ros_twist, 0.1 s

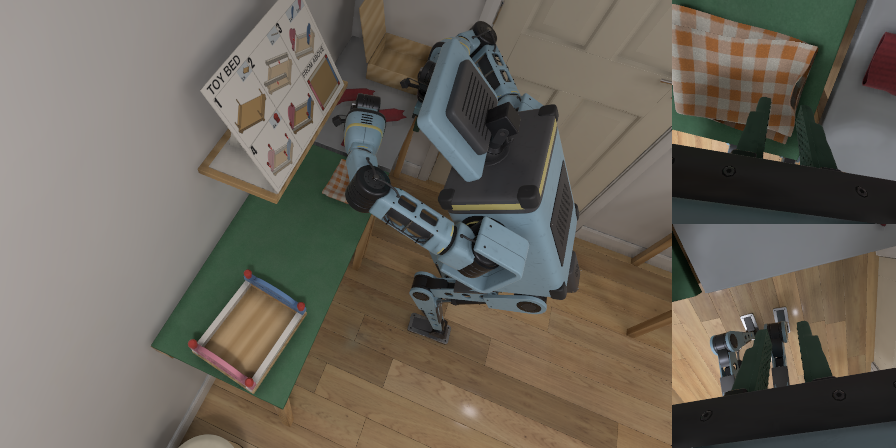R 378 -206 909, 0 0 -100, 1 -100 0, 26. L 528 -28 855, 1 10 -99, 1 -99 -10, 26. Base. Camera 287 863 1965, 15 -48 -86, -91 -40 6

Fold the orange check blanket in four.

right_twist: {linear: {x: 0.000, y: 0.000, z: 0.000}, angular: {x: 0.00, y: 0.00, z: 0.00}}
right_gripper: {position: 0.026}
left_twist: {linear: {x: 0.005, y: 0.181, z: -0.020}, angular: {x: -0.24, y: -0.29, z: -0.07}}
left_gripper: {position: 0.046}
cmd_vel: {linear: {x: 0.000, y: 0.000}, angular: {z: 0.00}}
